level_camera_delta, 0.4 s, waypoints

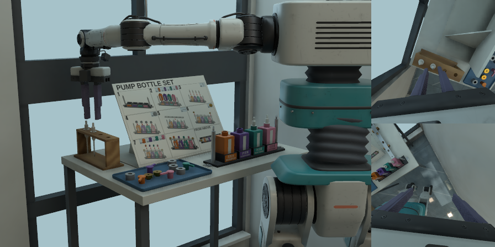R 610 44 1605, 0 100 0, 100 0 0, 128. L -319 308 1590, 1 100 -1, 93 -1 -35, 30. Base. Camera 465, 0 21 98, 100 0 0

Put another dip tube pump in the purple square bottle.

R500500500 L500539502500500501500 B500500500
